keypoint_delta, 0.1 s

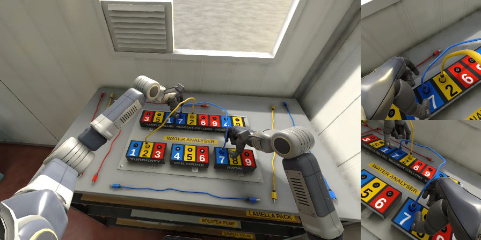R 174 509 331, -35 94 -3, -7 0 100, 19, tips 17 23 107, 17 71 108, 6 44 73, -10 40 64, -21 39 59. L -1 510 529, 33 94 -9, -27 0 -96, 39, tips 14 -10 115, 15 -85 115, 6 -43 74, -10 -40 65, -22 -40 57. Base. Camera 1387, 0 73 68, 100 0 0

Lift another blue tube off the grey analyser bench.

R510472501499499505499499496t500501500i500498500m500500500r500500501l500500500 L493487502500499505498499497t501500500i500501500m500500501r500500500l500500502 B500500500
